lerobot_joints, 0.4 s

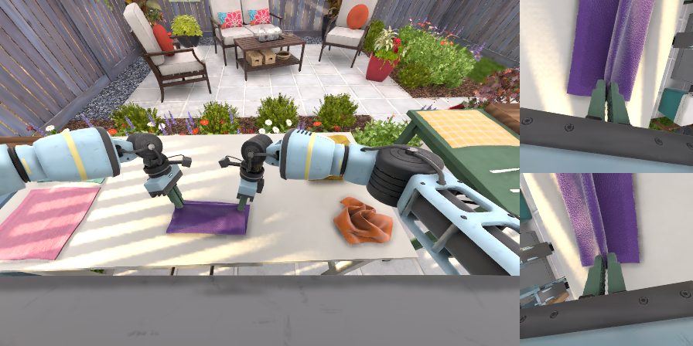R joints 95 8 -94 76 -81 73 -20, 437 59 845, -30 26 -92, 94 -5 -33, 6. L joints 105 48 -109 90 -70 74 -57, 447 264 843, -33 -22 -92, -94 7 33, 6. Torso joints 452. Base. Head 0 52. Camera 162 0 1361, 62 0 -78, 0 -100 0
{"right_j1.pos": 94.7, "right_j2.pos": 7.9, "right_j3.pos": -93.7, "right_j4.pos": 75.8, "right_j5.pos": -81.3, "right_j6.pos": 73.2, "right_j7.pos": -20.4, "right_grip.pos": 5, "left_j1.pos": 105.4, "left_j2.pos": 48.1, "left_j3.pos": -108.9, "left_j4.pos": 89.6, "left_j5.pos": -69.9, "left_j6.pos": 74.1, "left_j7.pos": -56.9, "left_grip.pos": 5, "t1.pos": 452.4, "forward.pos": 0.0, "left.pos": 0.0, "turn_left.pos": 0.0, "pan.pos": -0.1, "tilt.pos": 51.5}

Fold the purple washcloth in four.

{"right_j1.pos": 91.8, "right_j2.pos": 5.0, "right_j3.pos": -93.6, "right_j4.pos": 66.6, "right_j5.pos": -79.6, "right_j6.pos": 74.3, "right_j7.pos": -27.1, "right_grip.pos": 5, "left_j1.pos": 102.4, "left_j2.pos": 43.0, "left_j3.pos": -110.0, "left_j4.pos": 80.7, "left_j5.pos": -67.3, "left_j6.pos": 75.0, "left_j7.pos": -61.1, "left_grip.pos": 5, "t1.pos": 453.4, "forward.pos": 0.0, "left.pos": 0.0, "turn_left.pos": 0.0, "pan.pos": 0.1, "tilt.pos": 51.5}
